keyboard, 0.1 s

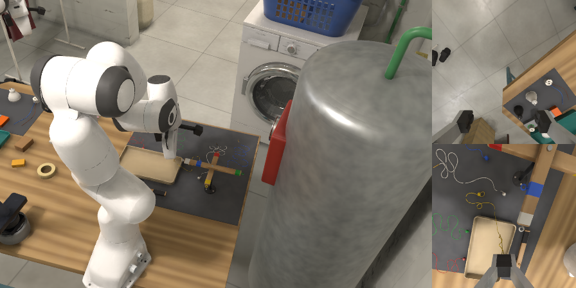R -70 1059 1003, 16 99 -5, 2 -5 -100, 0. L -735 991 1563, 4 100 5, 55 2 -83, 80. Camera 1218, 5 72 70, 100 -7 0

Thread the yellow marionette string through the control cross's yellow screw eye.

R> d4 r1 s21 k1 e8
